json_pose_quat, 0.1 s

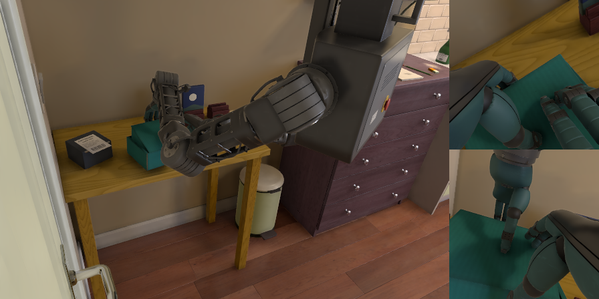R 550 40 96, 58 15 -80, 77 -42 48, 96, tips 15 -12 123, 21 105 124, 2 99 127, -13 106 122. L 616 57 102, -20 5 -98, -95 23 20, 67, tips 17 -12 125, 21 -94 126, 4 -94 126, -13 -94 122. Base. Camera -208 881 752, 46 -71 -53, -81 -58 7
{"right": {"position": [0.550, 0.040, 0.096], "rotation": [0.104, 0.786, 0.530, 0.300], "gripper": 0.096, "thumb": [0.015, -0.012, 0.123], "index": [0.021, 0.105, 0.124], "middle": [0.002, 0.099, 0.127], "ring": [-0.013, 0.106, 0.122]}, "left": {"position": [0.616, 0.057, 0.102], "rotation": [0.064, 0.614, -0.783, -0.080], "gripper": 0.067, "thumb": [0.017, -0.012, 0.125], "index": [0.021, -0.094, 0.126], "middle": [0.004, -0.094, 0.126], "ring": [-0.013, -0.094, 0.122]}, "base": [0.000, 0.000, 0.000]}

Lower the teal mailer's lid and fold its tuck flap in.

{"right": {"position": [0.548, 0.039, 0.088], "rotation": [0.094, 0.792, 0.529, 0.292], "middle": [0.001, 0.095, 0.127]}, "left": {"position": [0.614, 0.057, 0.102], "rotation": [0.062, 0.613, -0.783, -0.081], "gripper": 0.066, "thumb": [0.016, -0.010, 0.125], "index": [0.021, -0.092, 0.126], "middle": [0.004, -0.090, 0.126]}}
